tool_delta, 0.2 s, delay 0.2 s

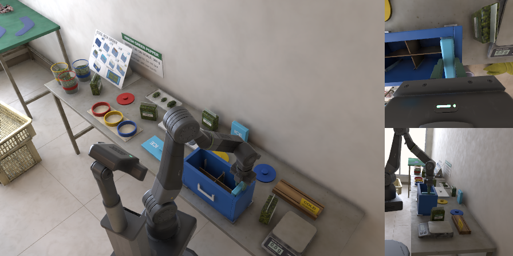R 220 1258 870, 0 100 1, 73 0 -68, 28. Base. Camera 2261, 0 71 70, 100 0 0

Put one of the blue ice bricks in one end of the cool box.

R499500499500500500514 B500500500
